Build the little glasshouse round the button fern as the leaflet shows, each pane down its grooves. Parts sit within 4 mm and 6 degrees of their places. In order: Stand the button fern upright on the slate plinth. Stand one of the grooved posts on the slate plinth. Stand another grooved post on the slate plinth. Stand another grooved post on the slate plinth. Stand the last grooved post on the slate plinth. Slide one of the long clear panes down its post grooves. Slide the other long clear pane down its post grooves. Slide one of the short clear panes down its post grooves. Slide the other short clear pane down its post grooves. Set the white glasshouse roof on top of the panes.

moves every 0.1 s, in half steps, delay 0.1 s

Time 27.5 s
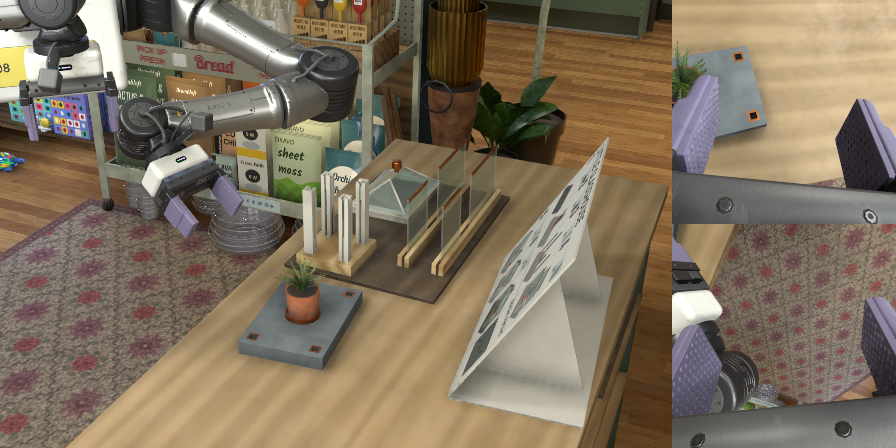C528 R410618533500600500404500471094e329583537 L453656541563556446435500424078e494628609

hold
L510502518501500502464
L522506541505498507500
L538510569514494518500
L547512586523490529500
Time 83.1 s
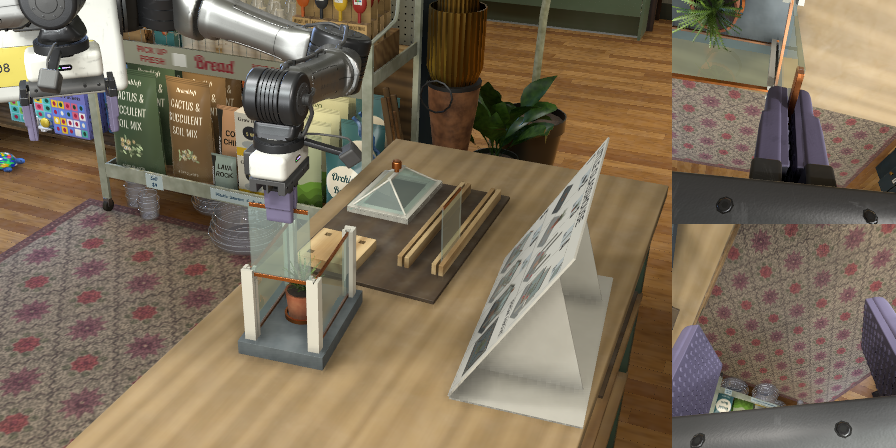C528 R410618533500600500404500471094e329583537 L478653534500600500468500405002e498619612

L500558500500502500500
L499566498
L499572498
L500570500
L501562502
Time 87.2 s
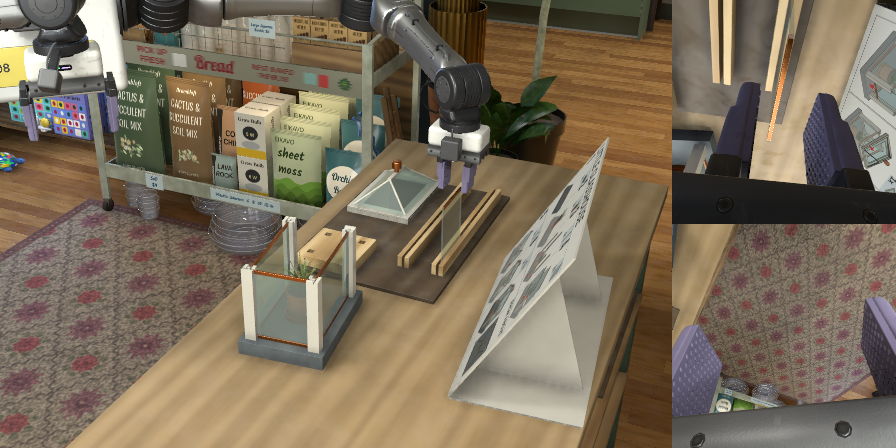C528 R410618533500600500404500471094e329583537 L550676607500600500589500455032e512609676

hold
hold
hold
L499500498500498500500
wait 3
L500518500
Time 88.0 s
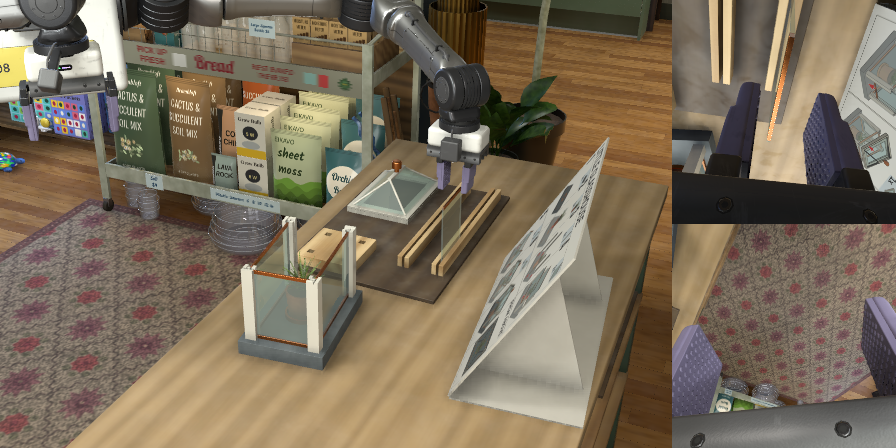C528 R410618533500600500404500471094e329583537 L550676606500600500590500456032e512609676

L498538501501502497468
L498544501
L498536501
L500520500
L500508500
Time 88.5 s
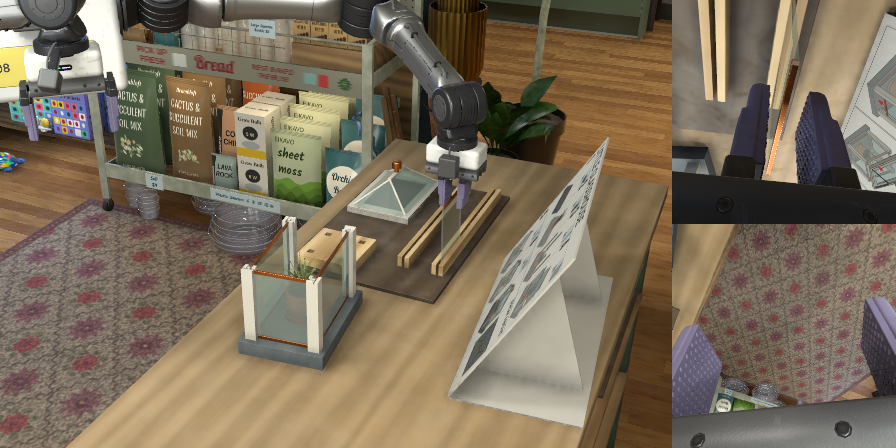C528 R410618533500600500404500471094e329583537 L550684606501600500589499455008e512612674

hold
hold
hold
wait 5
L501482502
L500462500
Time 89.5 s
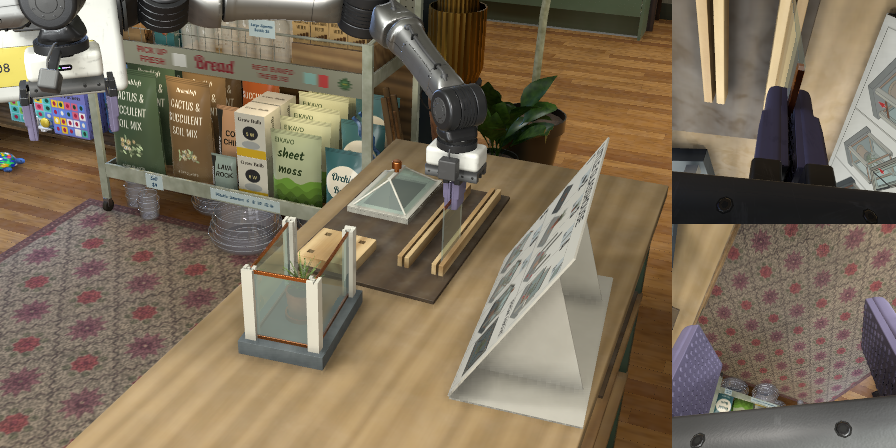C528 R410618533500600500404500471094e329583537 L550683607501600500589499455002e512612675

L494444496500504500500
L483436490501512502500
L459436474501532502500
L433440459500550500500
L414444450500564500500
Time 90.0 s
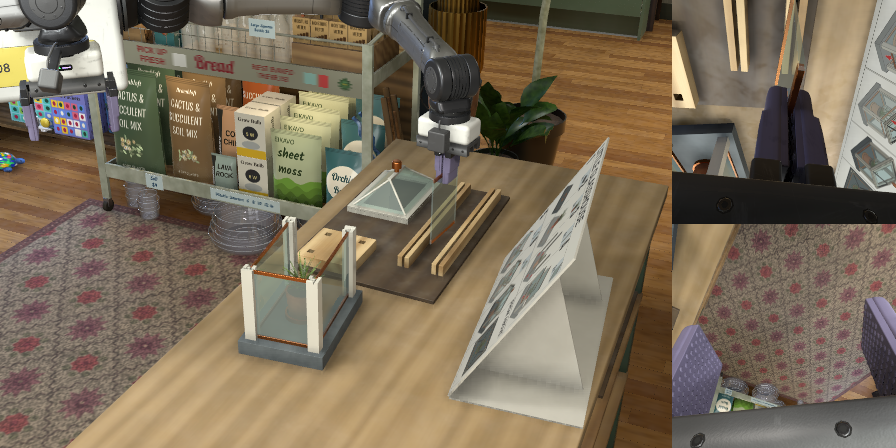C528 R410618533500600500404500471094e329583537 L539666600501600500574499433002e512608677

L407448446501568502500
L407452444501570502500
L406452442501570502500e506508463
L405452445501570502500e505508455
L407450444500570500500e504510448
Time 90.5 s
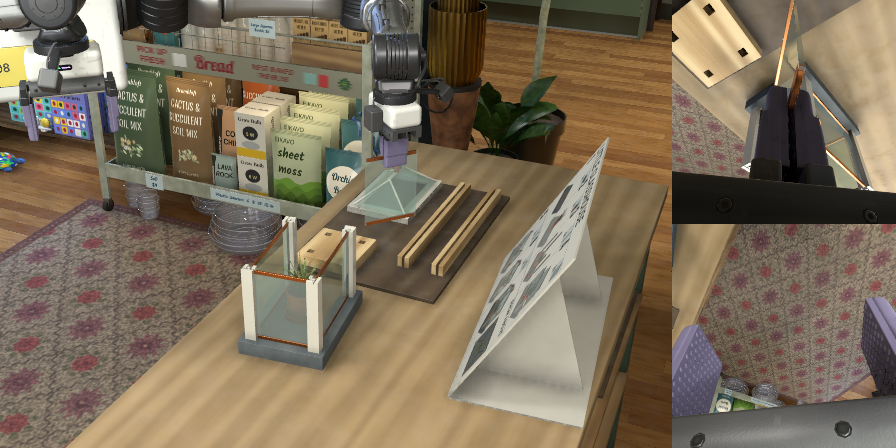C528 R410618533500600500404500471094e329583537 L516654587501600500525500403002e513610669

L407454446501570502500
L411456449501566502500
L422468455501554502500
L436484462500538500500
L459506474500522500500
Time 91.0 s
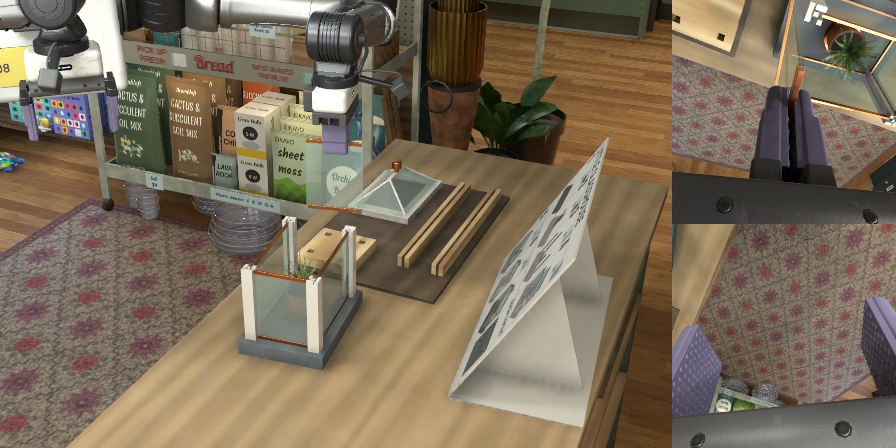C528 R410618533500600500404500471094e329583537 L493644574501600500470501405002e512613653

L477520486498510501500
L490518496
L497508499500502500500
hold
hold
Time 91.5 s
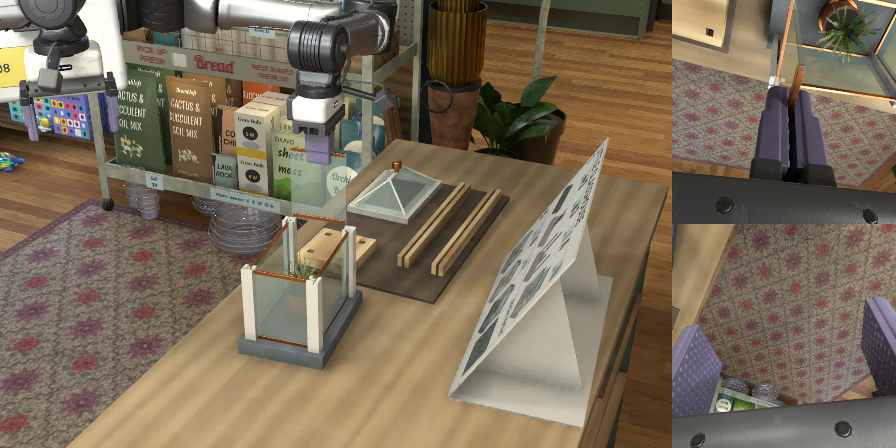C528 R410618533500600500404500471094e329583537 L492648573500600500467500406002e512615651

L499508498500498500500
L501516497498498501500
L499520498
L500520500
hold
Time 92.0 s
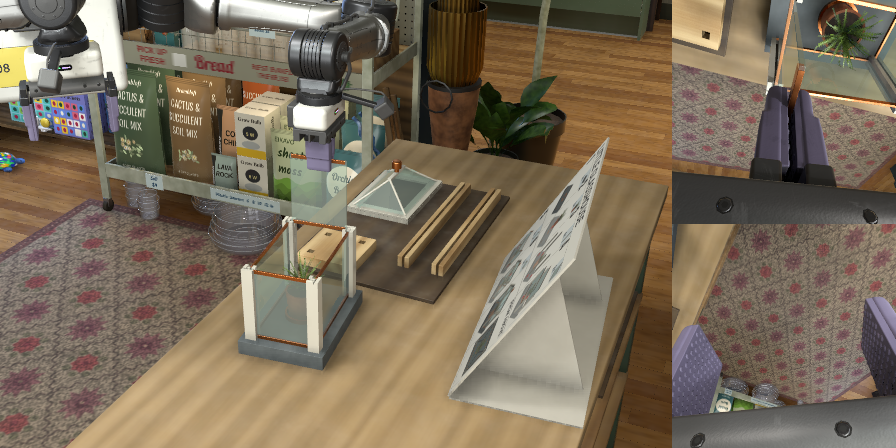C528 R410618533500600500404500471094e329583537 L492651572500600500467500405002e512616651

L500504500
hold
hold
L500518500
L500538500
L500558500
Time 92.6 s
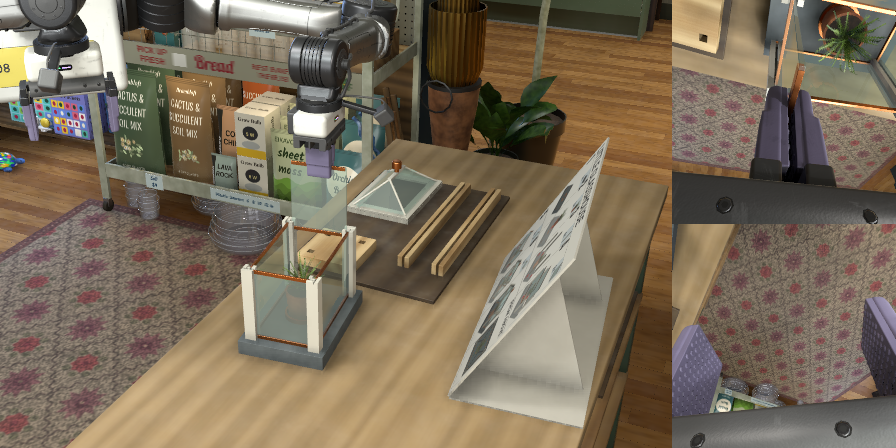C528 R410618533500600500404500471094e329583537 L492656572500600500467500405002e512617652

L500568500
L500572500
L500570500
L501564502
L501554502e497512497
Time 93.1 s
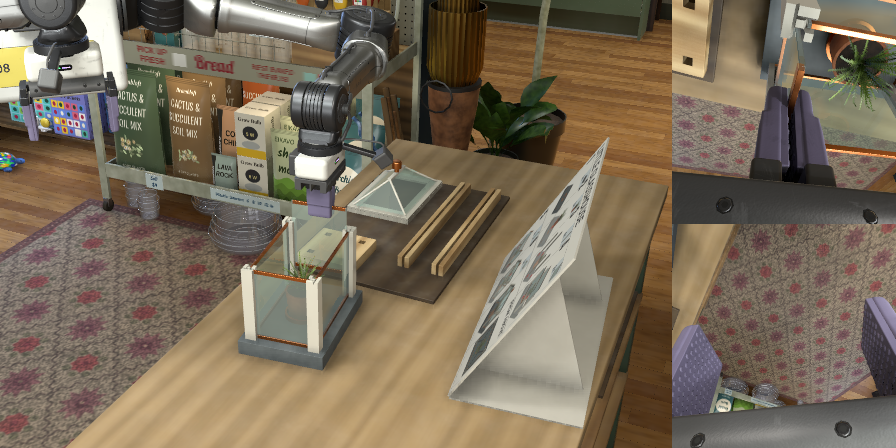C528 R410618533500600500404500471094e329583537 L492675573500600500467500405002e511623652

L500540500e498506496
L502528499
L500516500
hold
L500502500502500499500
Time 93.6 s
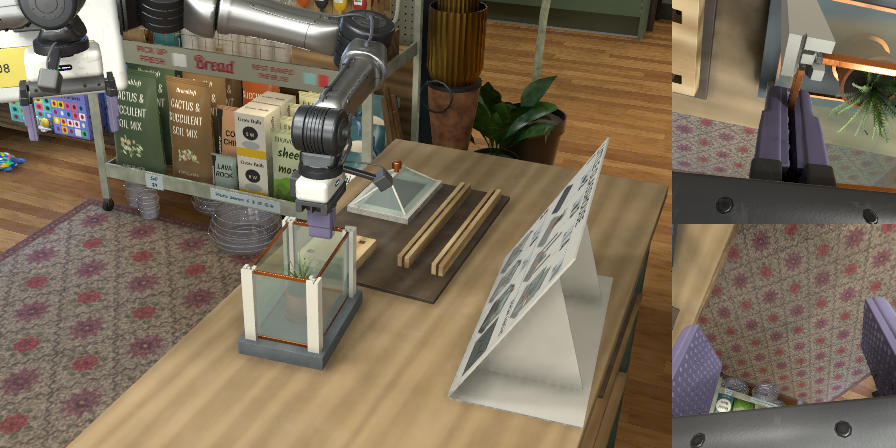C528 R410618533500600500404500471094e329583537 L492680572500600500467500405002e511624652

hold
hold
L501502502500500500522
hold
hold
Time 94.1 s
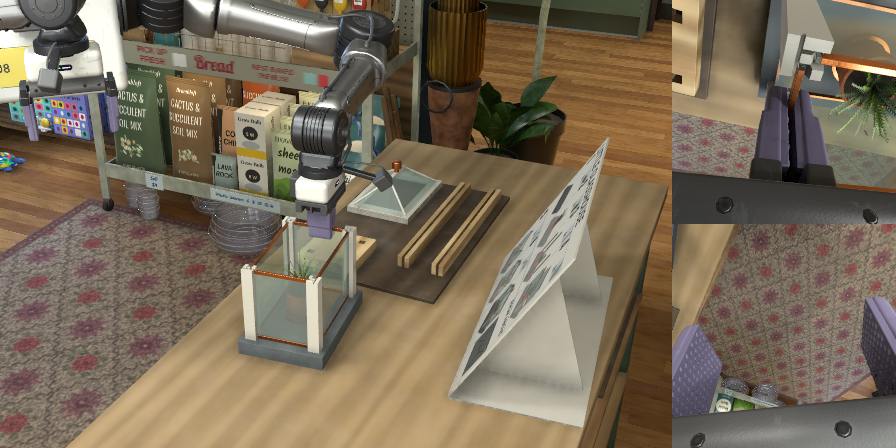C528 R410618533500600500404500471094e329583537 L492680572500600500467500405003e511624651

hold
hold
hold
L500496500
L500478500
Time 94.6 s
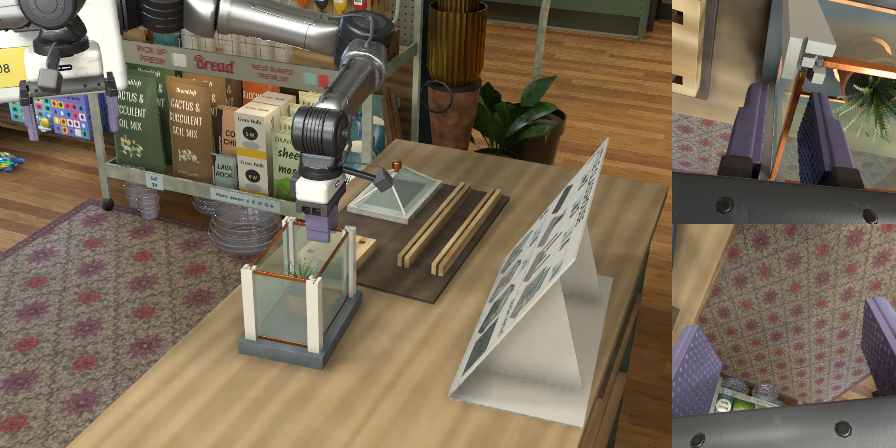C528 R410618533500600500404500471094e329583537 L492680573500600500467500405024e511624651

L501456502
L506446515500498500500
L515450535500492500524
L527468569500476500500
L540486598500460500500
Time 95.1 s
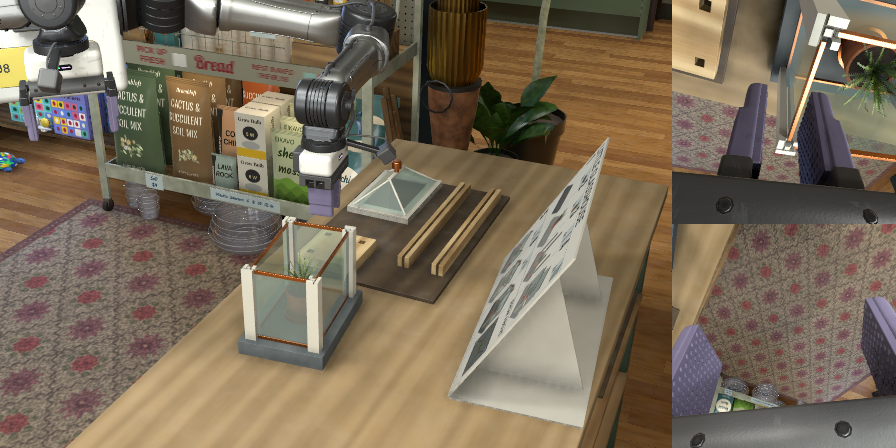C528 R410618533500600500404500471094e329583537 L495669580500600500475500403026e512617660

L546500618500450500500
L547506621500444500500
L547508621500442500500
L548508623501442502500
L548508623501442502500
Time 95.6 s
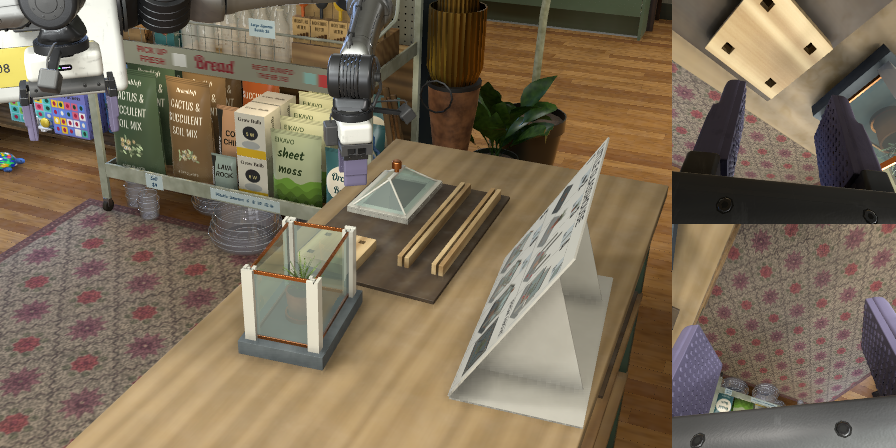C528 R410618533500600500404500471094e329583537 L509671615500600500530500405048e508598690

L548508623500444500500e458430585
L548508623500444500500
L548508623500442500500
L548508623500442500500
L549510620500444500500
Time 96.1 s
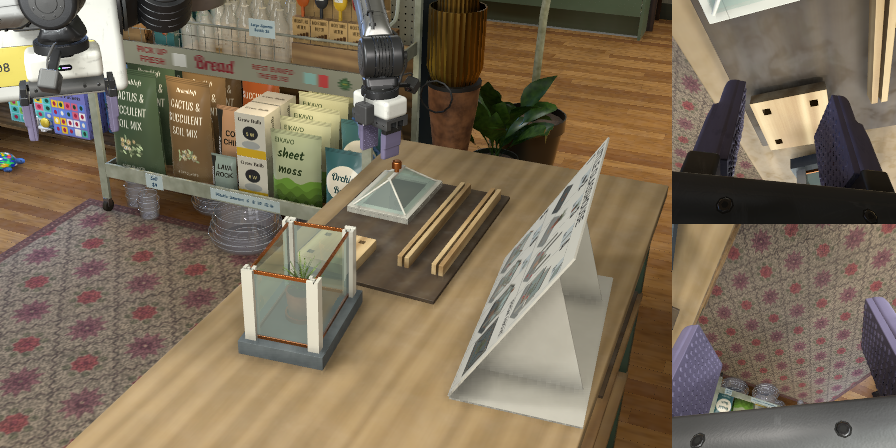C528 R410618533500600500404500471094e329583537 L521673648500600500575500433048e496581709

L546516613502450499500e463474542
L540522598502460499500
L526532567500476500500
L516534537500490500500
L505524513
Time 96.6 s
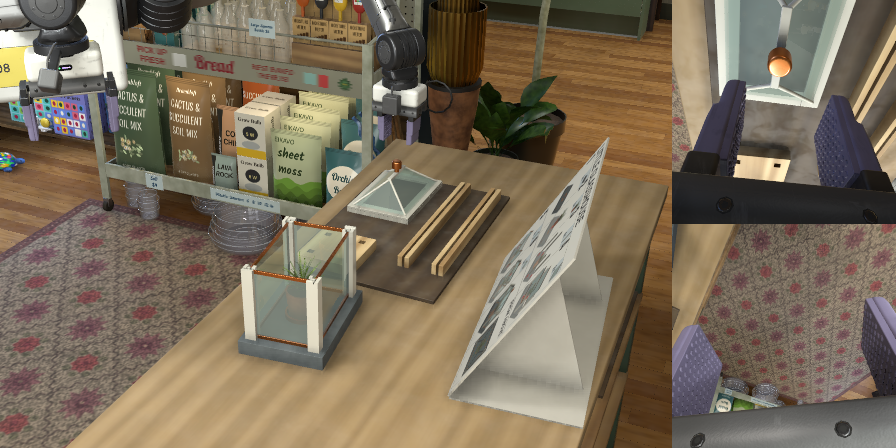C528 R410618533500600500404500471094e329583537 L529679666500600500589500454048e491579715

L500508504
hold
hold
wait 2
L499518498500498500500
L497538497
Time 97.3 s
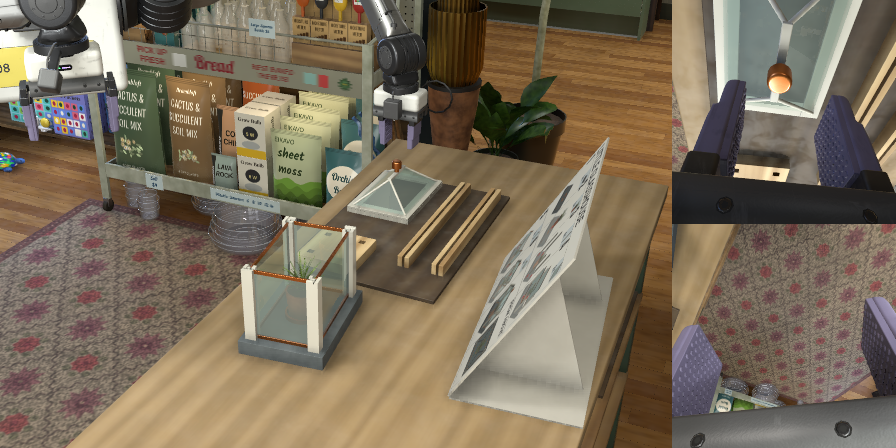C528 R410618533500600500404500471094e329583537 L529681667500600500589500454048e492579714

L494552496
L494556496500498500460
L497548497500498500460
L499534498500500500460
L500516500
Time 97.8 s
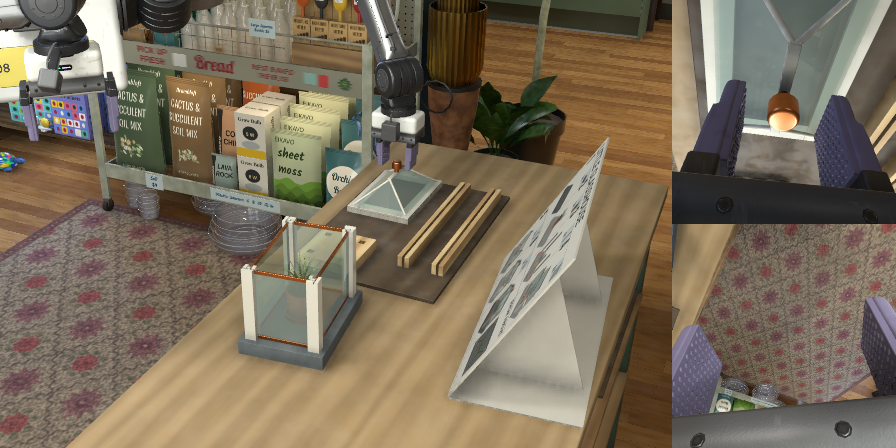C528 R410618533500600500404500471094e329583537 L528693666500600500590500456048e497585709

hold
L500500500500500500461
hold
hold
hold
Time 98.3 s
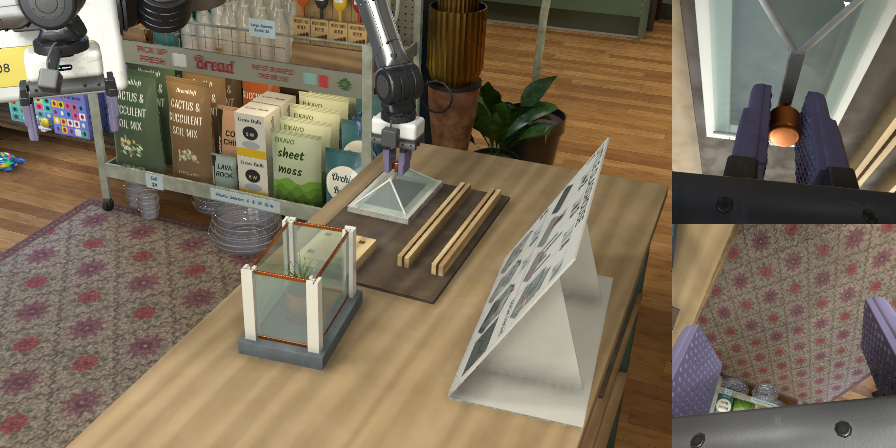C528 R410618533500600500404500471094e329583537 L528695666500600500589500455019e498585709

hold
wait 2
L499478498
L497452493
L490428472500498500500e478476525
L479416446
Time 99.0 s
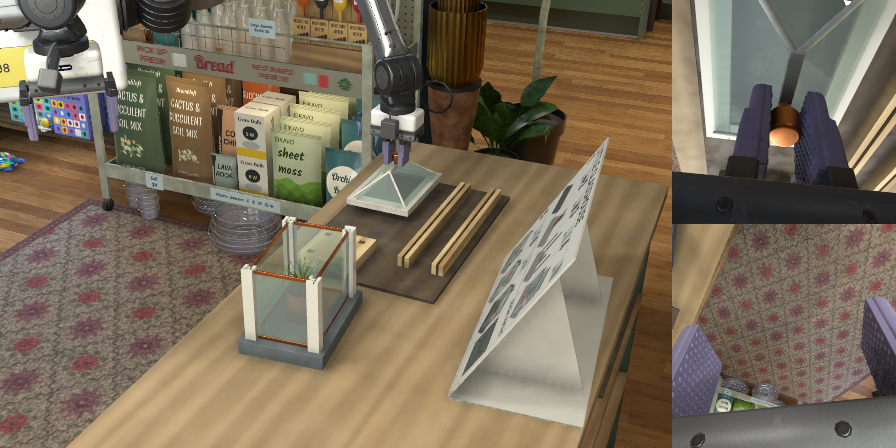C528 R410618533500600500404500471094e329583537 L527686664500600500590500456019e495582712

L469422416500498500500
L460436395500496500500
L454448382498496501500
L454454381498496501500
L454456381
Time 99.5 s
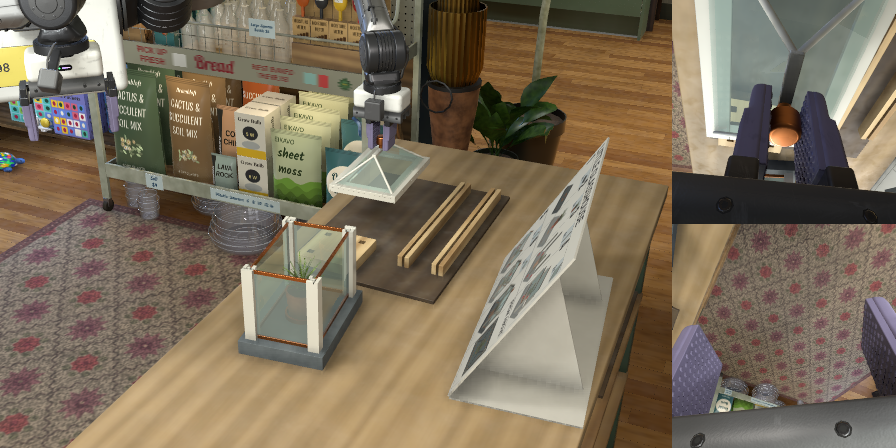C528 R410618533500600500404500471094e329583537 L515668634500600500591500459019e499583706

L454456381500496500500
L454456381
L454456381498496501500
L454456381498496501500
L456456380500496500500
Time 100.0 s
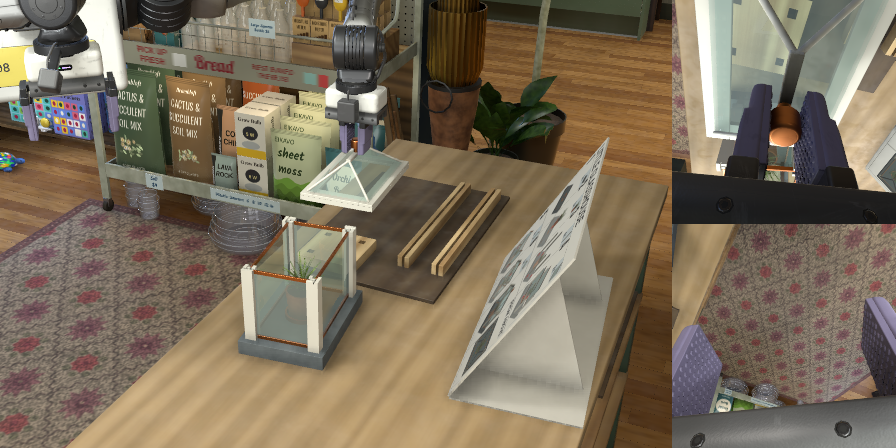C528 R410618533500600500404500471094e329583537 L503656602500600500593500462019e509600686

L456456380500496500500
L454456381498496501500e513564373
L454456381e502550367
L454456382500498500500e492538362
L454470387500496500500e482526364
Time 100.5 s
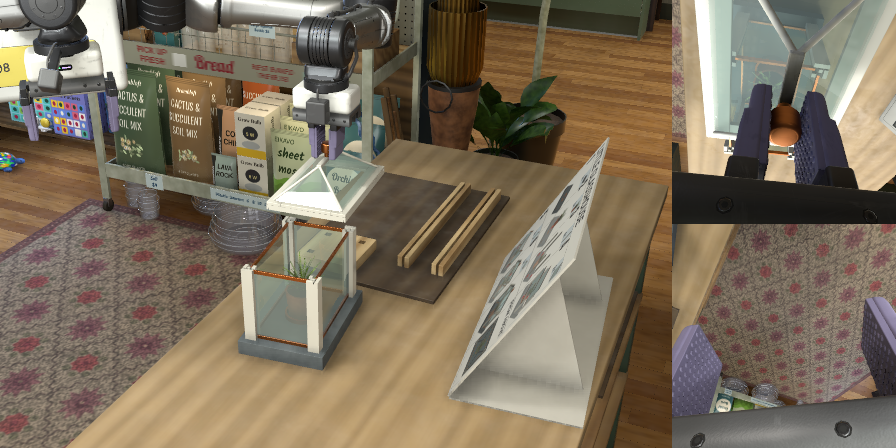C528 R410618533500600500404500471094e329583537 L490645570500600500594500466019e512616651

L459488393
L467524416500498500500
L477556440500498500500
L487566469
L495554489
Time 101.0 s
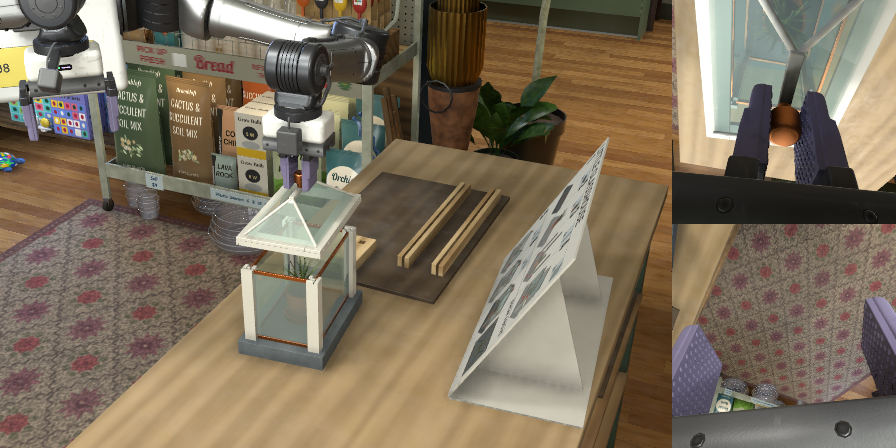C528 R410618533500600500404500471094e329583537 L483653554500600501595500467019e506623630

L502532499
hold
hold
hold
L501508502499500498500
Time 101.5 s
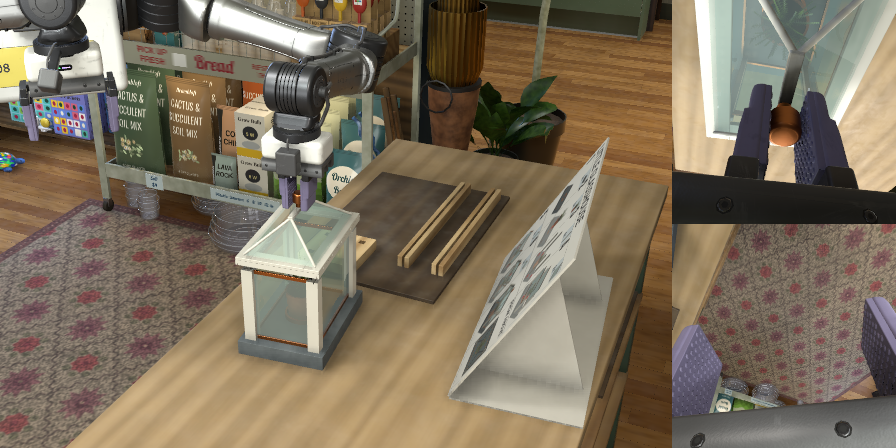C528 R410618533500600500404500471094e329583537 L484657553500600500595500467019e506625631

L501518502
L500522500
L500520500
hold
hold
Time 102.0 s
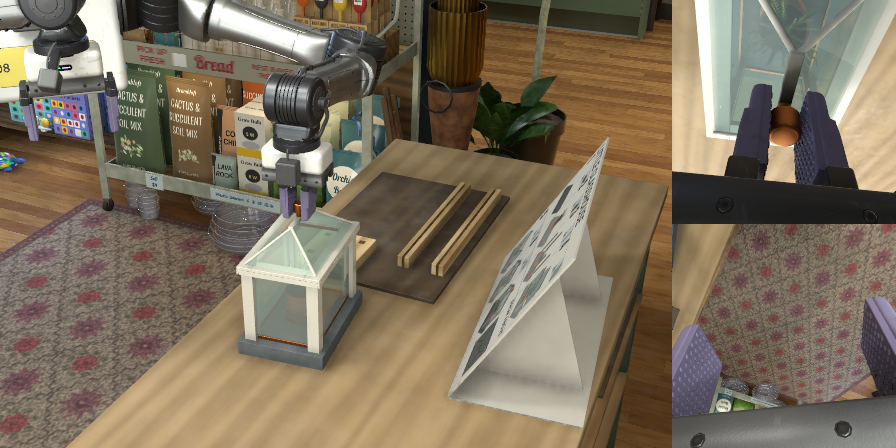C528 R410618533500600500404500471094e329583537 L484661554501600500594499467019e506626632

L502500499
hold
hold
hold
L500500500498500501523
hold
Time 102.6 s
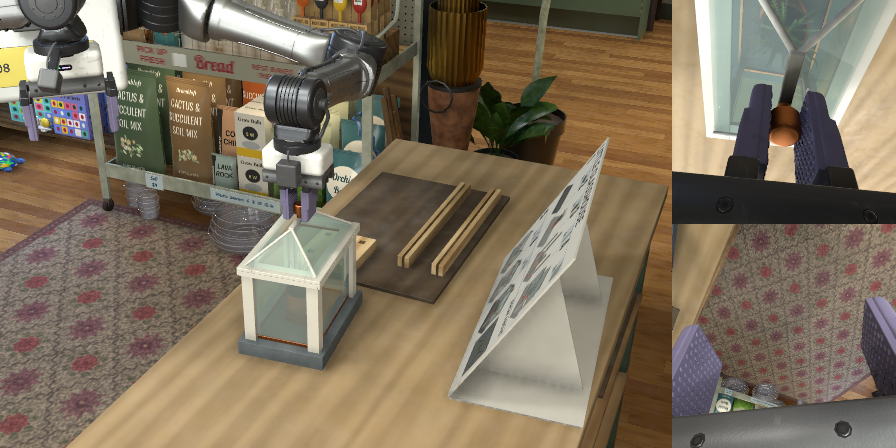C528 R410618533500600500404500471094e329583537 L484661554500600500595500467019e506626632

hold
hold
hold
hold
hold
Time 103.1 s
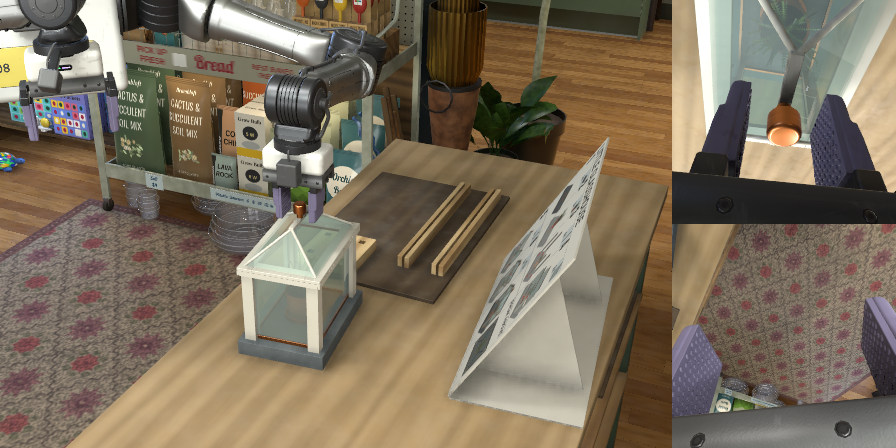C528 R410618533500600500404500471094e329583537 L484661554500600499595500467042e506626632

hold
L500488500
L500468500
L502444504
L504424509
L511426526
L522446547
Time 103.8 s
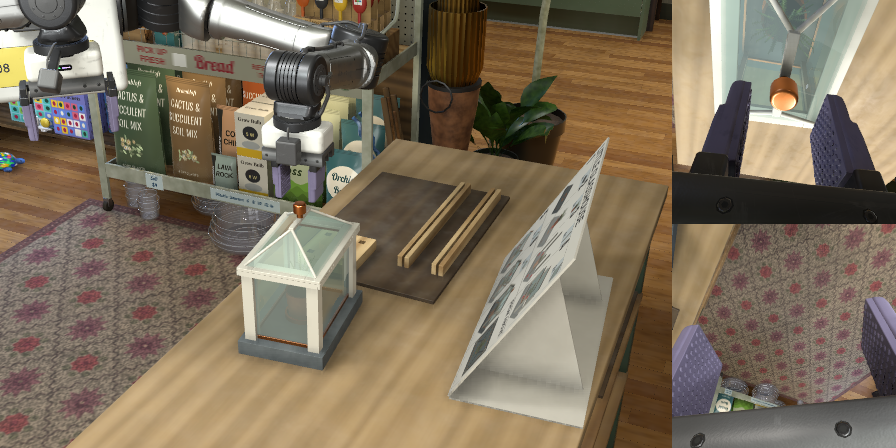C528 R410618533500600500404500471094e329583537 L484648555500600499595499467042e507621633

L531468574
L541478596
L547484606
L546486602
L536488585
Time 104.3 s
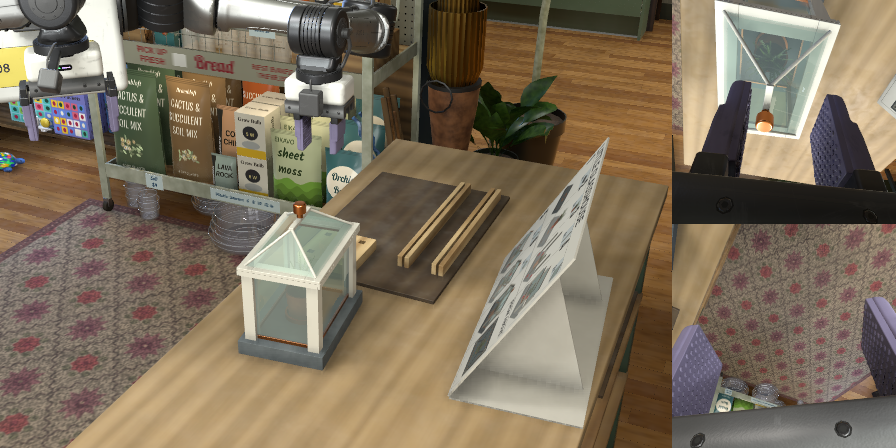C528 R410618533500600500404500471094e329583537 L494641577500600499595499467042e513613658

L527490563
L516494537
L507496517
hold
hold
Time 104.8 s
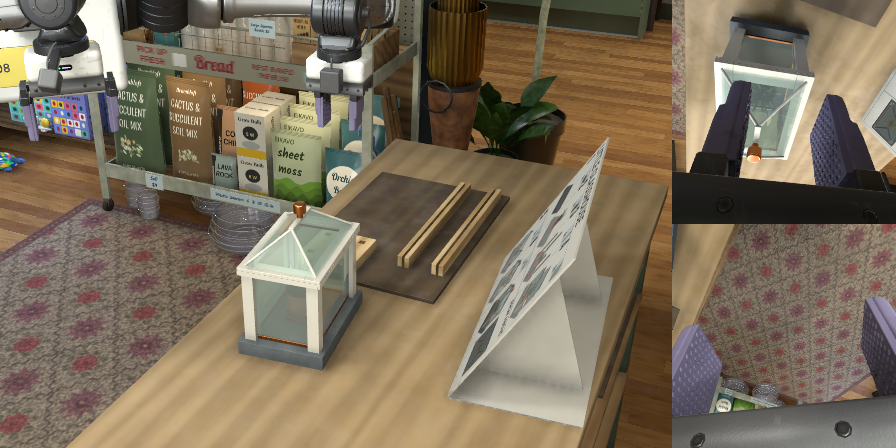C528 R410618533500600500404500471094e329583537 L499639589500600499594500467042e513609669

hold
hold
hold
hold
hold
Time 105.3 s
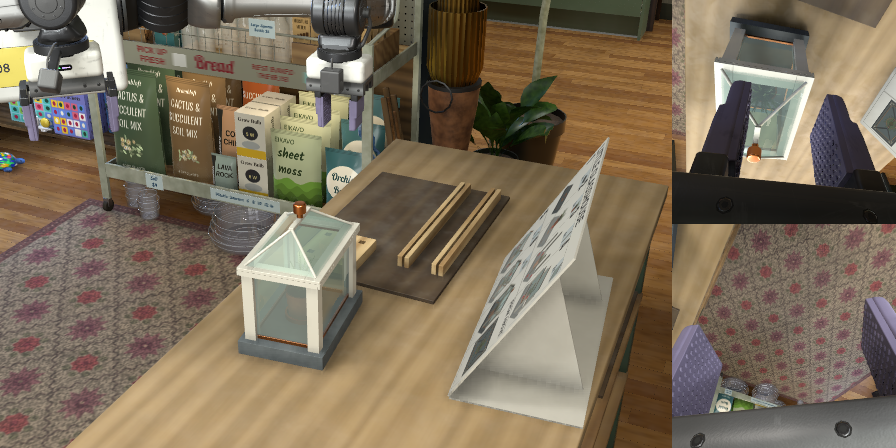C528 R410618533500600500404500471094e329583537 L499639589500600499595500467042e513609669

hold
hold
hold
hold
hold
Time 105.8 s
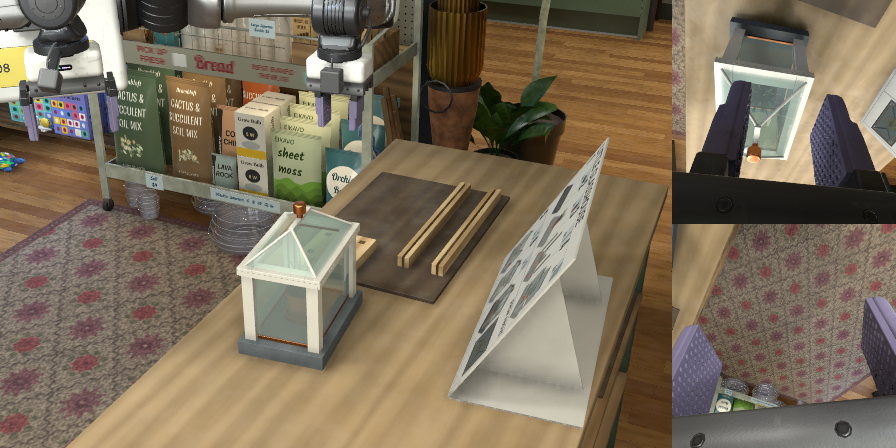C528 R410618533500600500404500471094e329583537 L499639589500600499595500467042e513609669

done
